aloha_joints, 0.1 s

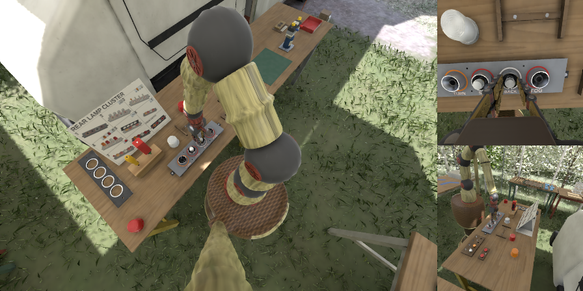R joints 0 1 41 117 0 21 -13, 404 0 68, -1 0 -100, 23 -97 0, 34. Torso joints 267. Base. Camera 23 156 895, 31 -24 -92, -60 -80 0
[0.001, 0.023, 0.721, 2.037, 0.002, 0.365, -0.235, 0.26, 0.267, 0.000, 0.000, 0.000]

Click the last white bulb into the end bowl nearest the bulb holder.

[0.024, -0.017, 0.688, 2.053, 0.002, 0.419, -0.258, 0.26, 0.268, 0.000, 0.000, 0.000]
